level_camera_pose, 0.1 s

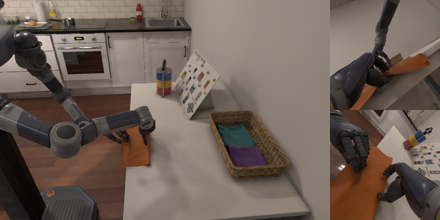R -92 733 857, 8 100 1, -8 0 100, 58, tips 15 10 124, 24 83 125, 6 84 125, -10 41 66, -21 39 60. L -195 750 851, 81 51 -29, -48 86 17, 15, tips 15 -31 125, 24 -61 126, 6 -61 126, -10 -40 66, -21 -39 59. Base. Camera 1604, 0 55 83, 100 0 0
R477683464508600501492500600058t500500500i500500500m500500500r500500500l500500500 L451688463581551471452586517015t500500500i500500500m500500500r500500500l500500500 B500500500

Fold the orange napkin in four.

R477685464507600501492500600059 L451688463580552470451585518005t500495500i500507500m500506500
